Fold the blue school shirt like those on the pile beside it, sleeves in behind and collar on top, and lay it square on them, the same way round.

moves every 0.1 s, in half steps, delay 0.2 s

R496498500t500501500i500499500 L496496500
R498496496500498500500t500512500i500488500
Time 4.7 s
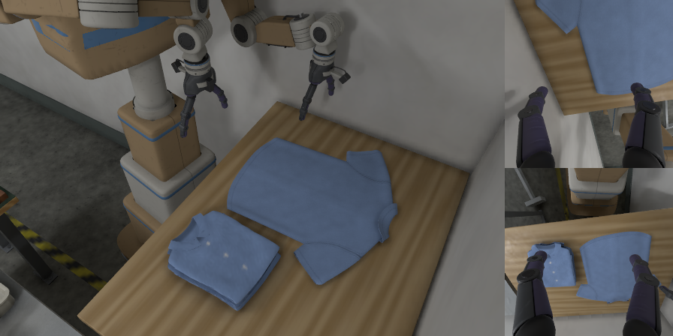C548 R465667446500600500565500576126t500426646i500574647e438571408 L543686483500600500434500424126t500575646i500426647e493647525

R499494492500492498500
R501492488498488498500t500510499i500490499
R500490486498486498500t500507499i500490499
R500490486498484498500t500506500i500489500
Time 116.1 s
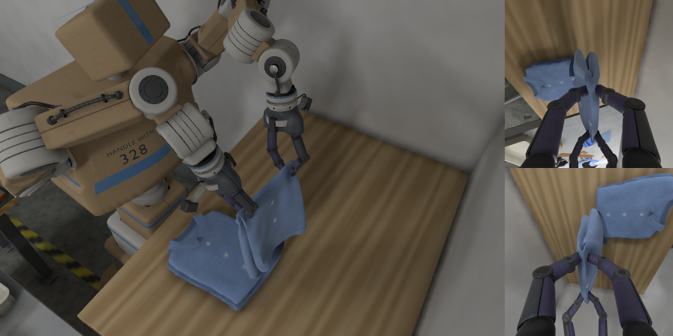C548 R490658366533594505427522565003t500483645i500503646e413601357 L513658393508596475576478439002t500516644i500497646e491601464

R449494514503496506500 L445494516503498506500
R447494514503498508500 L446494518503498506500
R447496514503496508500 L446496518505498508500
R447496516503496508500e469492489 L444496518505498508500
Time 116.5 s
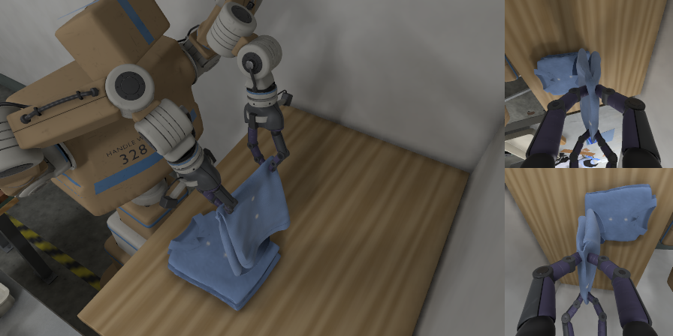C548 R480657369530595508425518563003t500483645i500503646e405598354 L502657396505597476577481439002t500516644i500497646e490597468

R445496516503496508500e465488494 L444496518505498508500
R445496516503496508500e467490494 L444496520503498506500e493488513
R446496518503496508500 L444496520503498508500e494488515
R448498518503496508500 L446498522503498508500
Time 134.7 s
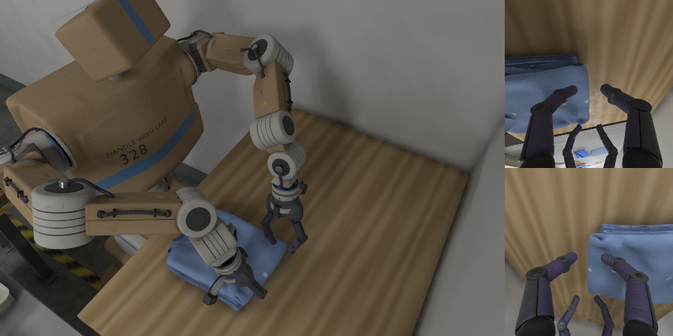C548 R492709349523597507420515559037t500474646i500527646e422625342 L513708378498596472582485444036t500526646i500474647e505628452

R464486524505498506500 L464488524505500506500
R460492524 L461490526503500506500
R459496527503498506500 L457496529503498506500
R457498529503498506500 L455500531505498506500
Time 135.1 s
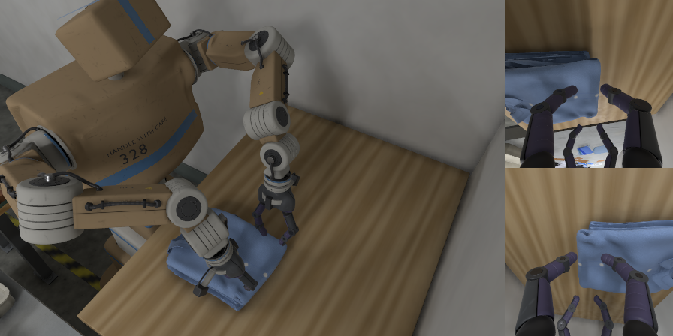C548 R485705353519598510419510558037t500474646i500527646e417621341 L506705382495596474582489444036t500526646i500474647e506624456

R455502529505498506500 L457502531505500506500e503492510
R455504529505498506500 L455504529
R457504527 L457504529502500504500
R459504529502500504500 L459504529502500504500
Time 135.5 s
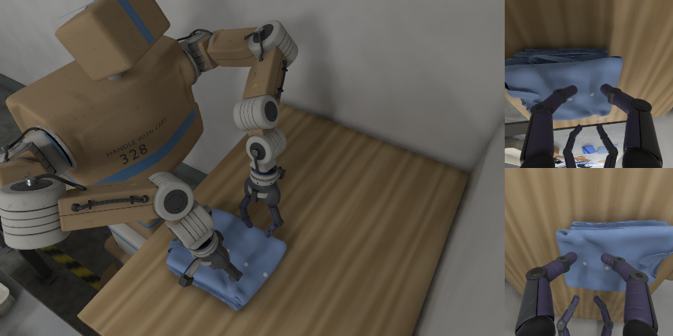C548 R476705359516598512418506557037t500474646i500527646e412620338 L497705388492597476583494444036t500526646i500474647e508622459

R463504526502500504500 L461506526504502504500
R462506524502500504500 L460506524502502504500
R466504522502498504500 L466504522502500504500
R470504519502498504500 L470502521502500504500
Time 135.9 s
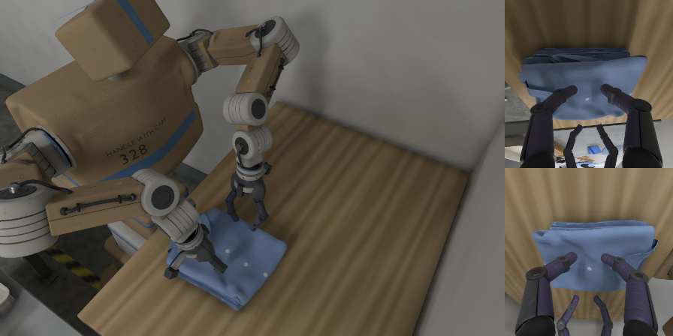C548 R469707363514598514418504557037t500474646i500527646e410620336 L490707393490597478583496444036t500526646i500474647e509622460

R472504519 L472502519
R474502517 L474502517
R479500514502500504500 L477502515502500502500
R483500512 L483502514
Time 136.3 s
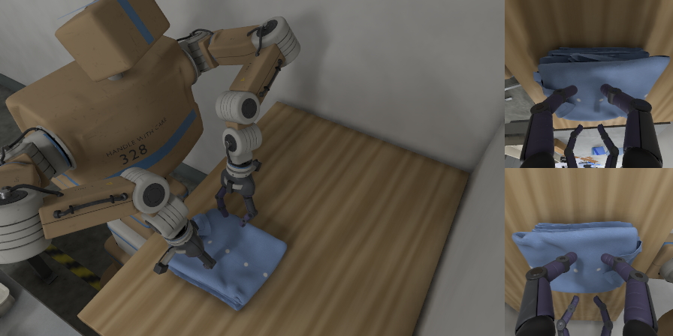C548 R462708368512598515418502557037t500474646i500527646e407621334 L482708397488597479583498444036t500526646i500474647e510622461

L489502509500502502500
R496498504
hold
hold
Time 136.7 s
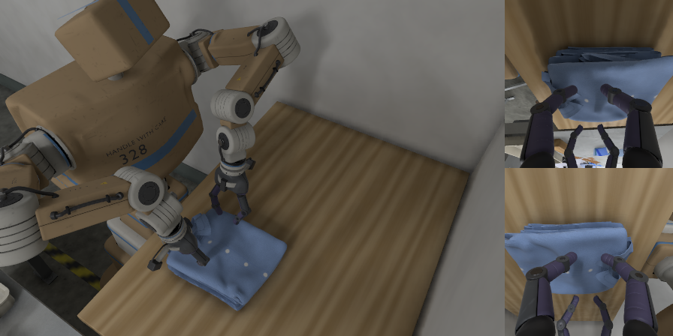C548 R459709369511598516418500557037t500474646i500527646e406621333 L480709399487597480583499444036t500526646i500474647e510623461

R498498502
hold
L500496500
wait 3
R502498502t500487500i500512500 L502498502t500512500i500488500
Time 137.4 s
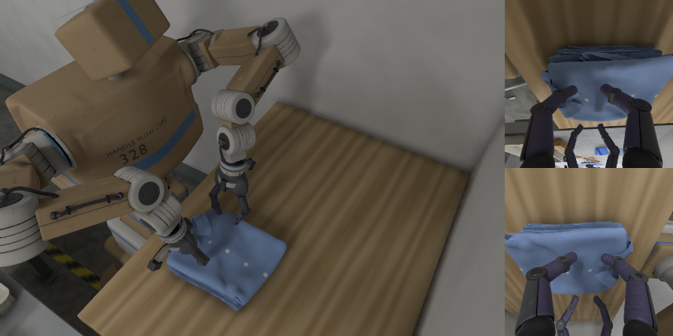C548 R459709369511598516417500556037t500474646i500527646e406621333 L480709398487597480582500443036t500526646i500474647e510623461

R504498500t500475500i500524500 L504498500t500524500i500476500
R506498497t500468500i500534500 L506498497t500534500i500466500
R506498497t500473500i500527500 L506498497t500528500i500472500
R506498497t500486500 L508498497t500514499
R508498497t500494500 L508498497i500494499
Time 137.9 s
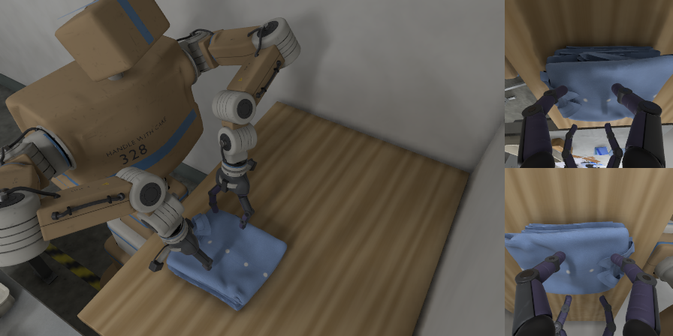C548 R460709369511598516417500556093t500444647i500554647e407622333 L481709398487597480582499443093t500556647i500447648e510623461

R510498495 L508500497
R510498495 L510500495t500501500
R510498495t500501500 L511500495t500501500
R510500495 L511498495
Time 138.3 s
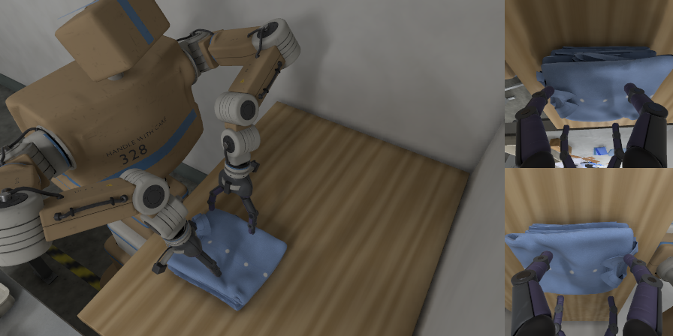C548 R462709367511598516417500556113t500434646i500564647e408622334 L482709397487597480582500443111t500564646i500436647e510623460

R510502495 L510500495
R511502495 L510502495
R511502495 L510502495
R510502495e509498507 L511502495
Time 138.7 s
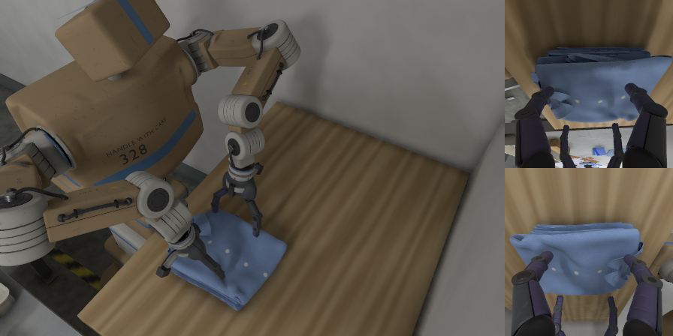C548 R464710366510598516417499556112t500435646i500564647e409623334 L485709395487597480582500443112t500565646i500436647e510624460

R508504495 L510504495
R510504495 L508508495
R510508495 L508508495
R508510495 L508510497
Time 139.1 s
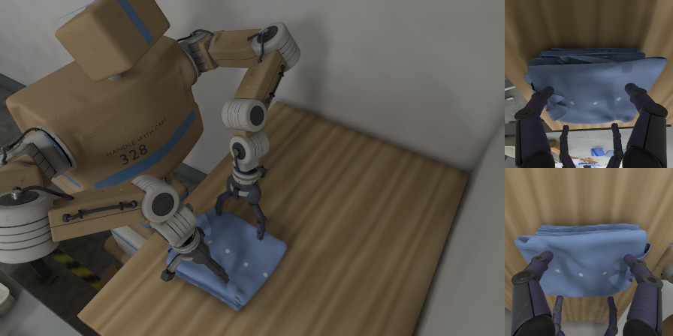C548 R467711364511598516417500556112t500435646i500564647e410622335 L487710393487597480582500443112t500565646i500436647e510625459

R506510497 L508510497
R506510499 L506510497
R504510500 L504510500
R502510500 L504510502
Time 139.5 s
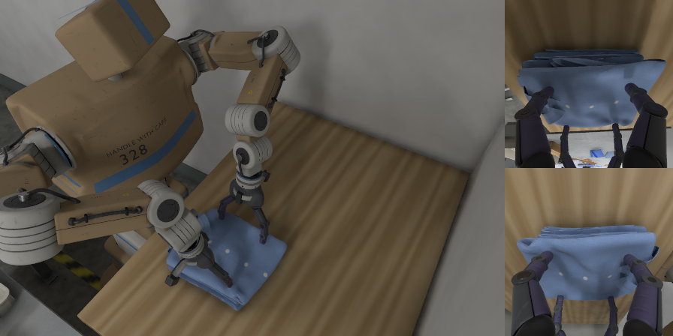C548 R469713363511598516417500556112t500435646i500564647e412624335 L489713392487597480582500443112t500565646i500436647e510627458

R502510500 L502510502
R500510502 L500510502
R500508502 L500510502
R498508502 L498508502
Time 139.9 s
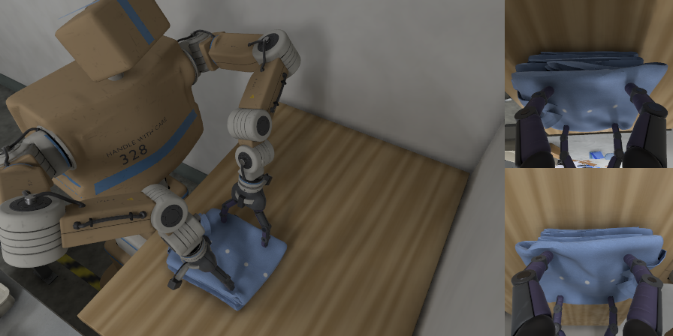C548 R469716362511598516417500556112t500435646i500564647e413626335 L490716392487597480582500443112t500565646i500436647e510629457

R498508502 L498508502
R498508502t500500499 L498506502
R498506502 L498506502
R498504502 L498504502t500499500
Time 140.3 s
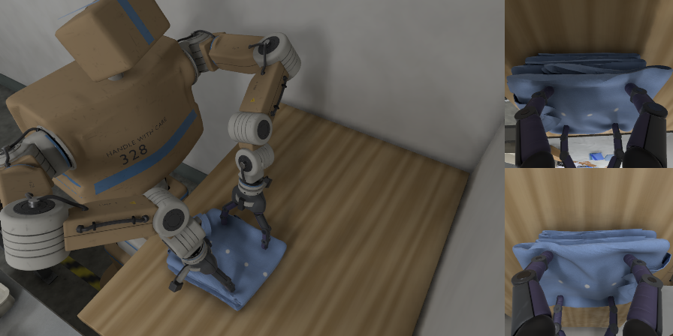C548 R469718362511598516417500556112t500435646i500564647e414627335 L490718391487597480582499443112t500565646i500436647e510630457

R498504502
hold
hold
Rt500500501
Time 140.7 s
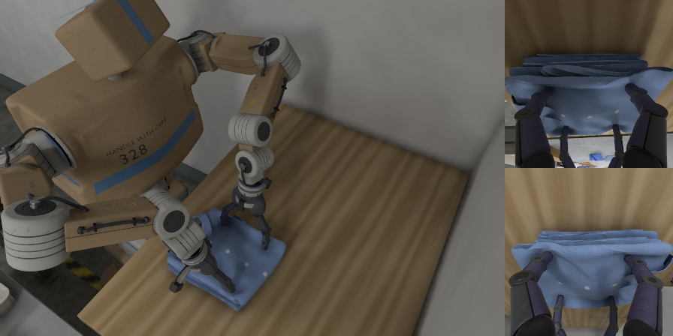C548 R470719362511598516417500556112t500435646i500564646e414628335 L490719391487597480582499443112t500565646i500436646e510631456

L498500504
hold
Ri500499500
Li500499500
R496504502 Lt500498501
R494504505t500501500
Ri500500501 L496500504
R493502507 L495500507
R491502507500502500500 L493500507
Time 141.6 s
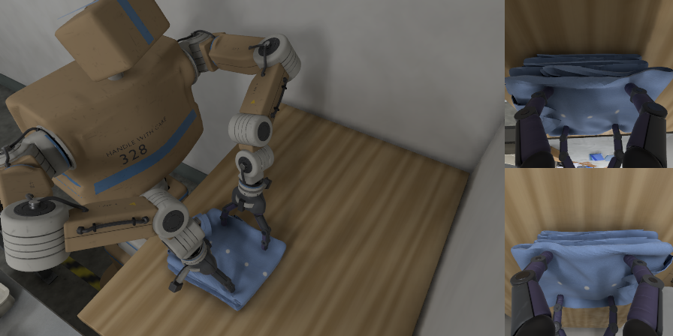C548 R469719363511598516417500556112t500435646i500564646e414628334 L490719392487597479582499443112t500565646i500436646e510631457

R489504507 L493500507
R489504509 L491500507
R489504509t500502501 L491500509502502500500
R489502507500502502500i500502500 L493500509
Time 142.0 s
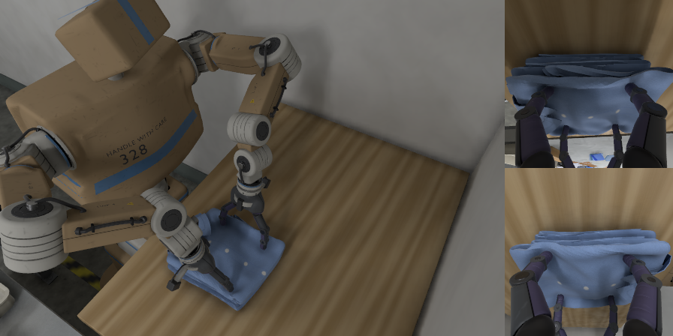C548 R468719364512598516418500557112t500434646i500563647e413628334 L489719392487597479582499443113t500565646i500436647e511631457

R491502507t500503501 L493500507500502502500t500497500
R491504507t500504501 L493500507
R493504507t500505501
R493502507i500502499 L495500507t500497501
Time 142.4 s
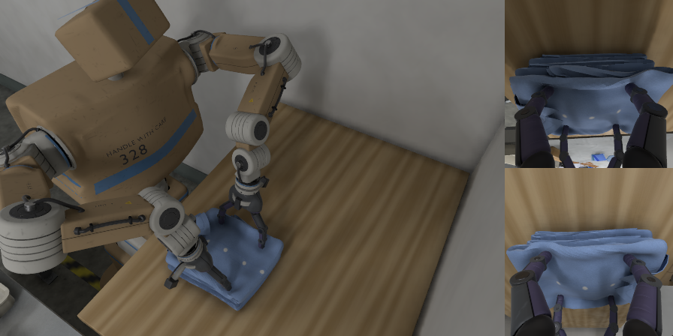C548 R467719364511598516418500558114t500433646i500564647e412628334 L488719393486597480582499442113t500565646i500436647e511630457

Rt500505501
Rt500506501
hold
hold
hold
